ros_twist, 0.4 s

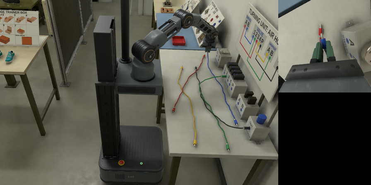R 556 399 943, 11 35 -93, 98 -20 4, 13. Base. Camera 38 -1249 1843, 0 77 -63, 100 2 3

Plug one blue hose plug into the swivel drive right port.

twist: {linear: {x: -0.007, y: -0.041, z: 0.002}, angular: {x: 0.00, y: 0.03, z: -0.73}}
gripper: {position: 0.000}
cmd_vel: {linear: {x: 0.000, y: 0.000}, angular: {z: 0.000}}
